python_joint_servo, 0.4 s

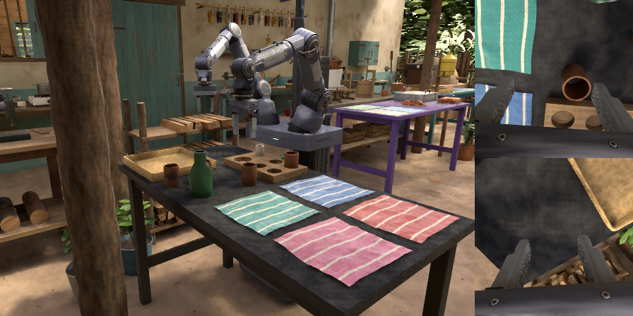R joints -2 19 10 106 -26 62 -35, 419 -189 242, 0 0 -100, 87 -50 0, 51. L joints 7 41 1 64 -22 74 0, 584 314 227, 0 0 -100, 0 -100 0, 84. Torso joints 539. Base. Camera 1348 1259 480, -59 -76 -27, -79 62 -1
right.servo_j([-0.041, 0.324, 0.170, 1.858, -0.452, 1.085, -0.605])
right.gripper.move(0.051)
left.servo_j([0.120, 0.719, 0.022, 1.118, -0.382, 1.283, 0.005])
left.gripper.move(0.084)
torso.move(0.539)
base.move(0.000, 0.000, 0.000)

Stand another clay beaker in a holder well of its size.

left.servo_j([0.105, 0.674, 0.013, 1.310, -0.395, 1.150, 0.069])
